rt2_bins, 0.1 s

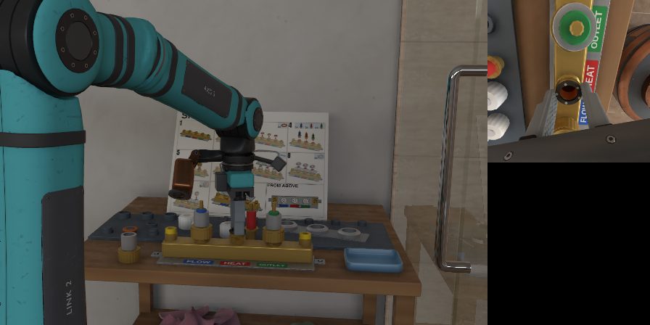R 528 -291 72, 0 0 -100, -100 -5 0, 32. Camera -603 -155 421, 97 -13 -19, -13 -99 1

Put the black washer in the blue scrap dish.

0 128 128 135 128 128 126 185
